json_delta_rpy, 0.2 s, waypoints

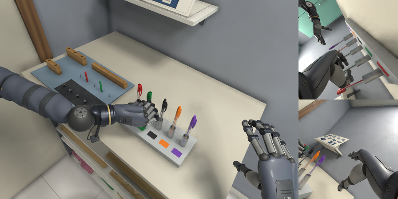R 541 -253 180, 67 61 -42, 31 28 91, 96, tips 15 -12 123, 21 106 124, 4 106 125, -13 107 122, -28 104 102. L 551 30 107, 99 7 -14, -7 100 1, 7, tips 18 -31 106, 18 -62 107, 6 -44 72, -10 -40 64, -22 -40 57. Base. Camera 214 -182 553, 58 38 -72, 61 -79 8

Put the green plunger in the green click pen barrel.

{"right": {"position": {"x": 0.0, "y": 0.1, "z": 0.0}, "thumb": {"thumb_x": 0.0, "thumb_y": 0.1, "thumb_z": 0.0}, "index": {"index_x": 0.0, "index_y": -0.1, "index_z": 0.0}, "middle": {"middle_x": 0.0, "middle_y": -0.1, "middle_z": 0.0}, "ring": {"ring_x": 0.0, "ring_y": -0.1, "ring_z": 0.0}, "little": {"little_x": 0.0, "little_y": -0.1, "little_z": 0.0}}, "left": {"position": {"x": -0.1, "y": 0.1, "z": 0.0}, "thumb": {"thumb_x": 0.0, "thumb_y": 0.1, "thumb_z": 0.0}, "index": {"index_x": 0.0, "index_y": 0.2, "index_z": -0.1}, "middle": {"middle_x": 0.0, "middle_y": 0.0, "middle_z": 2.0}, "ring": {"ring_x": 0.0, "ring_y": 0.0, "ring_z": 2.0}, "little": {"little_x": 1.0, "little_y": 1.0, "little_z": 3.0}}, "base": {"forward": 0.1, "left": 0.0, "turn_left": 0.0}}
